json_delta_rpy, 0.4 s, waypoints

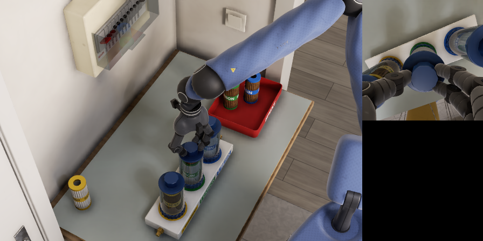R 570 77 1087, 1 0 -100, 4 -100 0, 32, tips 0 -27 176, 15 28 177, -15 27 177. Camera -287 648 2472, 54 -34 -77, -55 -84 -1

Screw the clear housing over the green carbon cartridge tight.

{"arm": {"position": {"x": 0.0, "y": 0.2, "z": 0.4}, "rotation": {"roll": 0.2, "pitch": 0.5, "yaw": -46.4}, "grip": 0.12, "thumb": {"thumb_x": 0.0, "thumb_y": 30.4, "thumb_z": -13.0}, "index": {"index_x": 0.0, "index_y": -22.0, "index_z": -8.0}, "middle": {"middle_x": 0.0, "middle_y": -23.9, "middle_z": -8.9}}}
